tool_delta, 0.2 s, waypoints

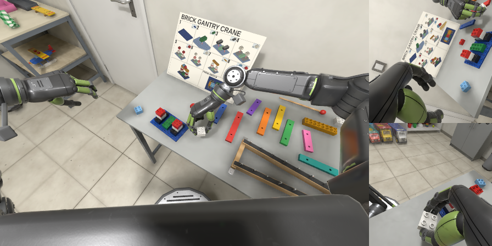R 63 479 273, 3 93 -37, -100 1 -6, 26, tips 15 26 124, 24 67 125, 7 68 125, -9 41 57, -21 41 52. L -326 351 320, 7 88 46, -86 29 -43, 44, tips 15 -17 124, 24 -76 125, 6 -77 125, -10 -40 66, -21 -39 59. Base. Head -3 57. Camera 1358, 0 84 54, 100 0 0

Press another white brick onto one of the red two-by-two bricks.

R481543466491500521485t502521494i499489497m499490497r500500500l500501499 L499501501500500500499t499500500i500501500r500500500l500500500 B500500500 E501500
